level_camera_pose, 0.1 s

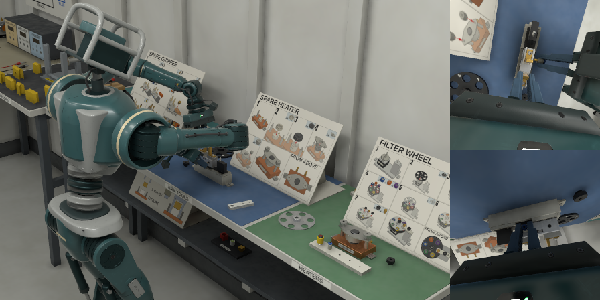R -70 1129 2339, 54 71 45, -63 -1 77, 11. L -65 1076 2403, 22 94 -25, -77 0 -64, 11. Base. Camera 1193, 0 42 91, 100 -1 0
R482782835554571545437499577011 L484769851522594475423500436011 B500500500

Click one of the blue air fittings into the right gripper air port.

R483783836554571545437499577000 L484770851522594475423500436000
